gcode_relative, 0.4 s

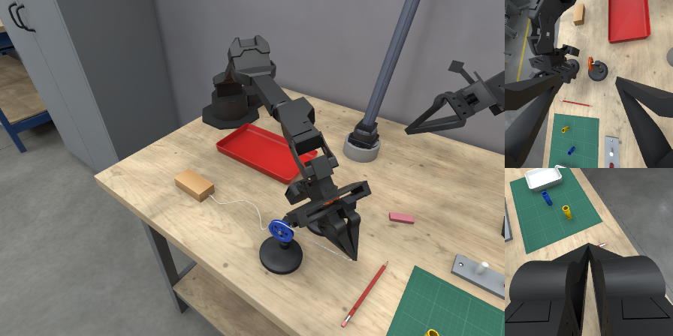R 433 140 112, 27 67 -69, 92 -38 0, 0. L 263 147 276, 25 -62 -74, -95 0 -32, 66. Camera 754 192 537, -60 -48 -64, -62 78 -2

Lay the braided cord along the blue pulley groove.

T1 G91 G1 X-3.1 Y15.3 Z-10.4 A-0.2 B-0.2 C-1.2 S0.0
